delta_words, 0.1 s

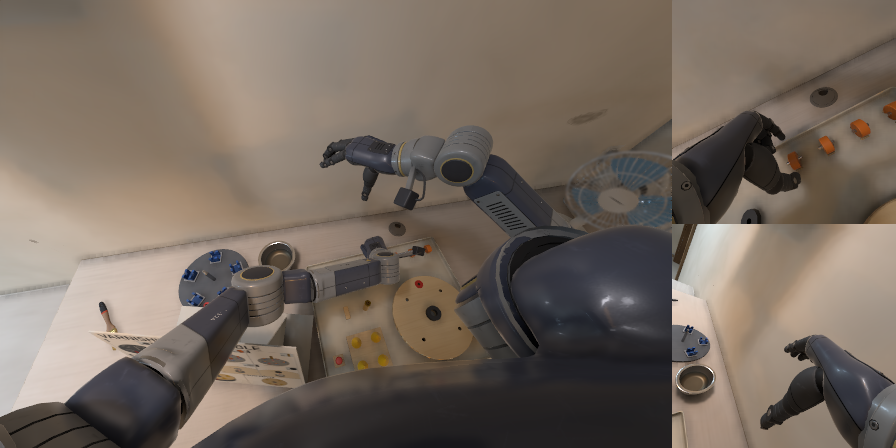R 21 366 355, -35 91 23, -76 -42 49, 96, tips 15 -12 123, 21 106 124, 4 106 125, -13 107 122, -28 104 102. L 154 726 334, 22 98 5, 25 -1 -97, 37, tips 15 -11 124, 15 -83 126, 6 -44 74, -10 -40 66, -21 -39 60. Base. Head -17 57. Camera 787, 0 84 54, 100 0 0

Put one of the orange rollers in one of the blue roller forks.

R right 0 tipaway 0t500500500r500500500 L down 7 away 1 close 5t500495500i500504500m500500500r500500500l500500500
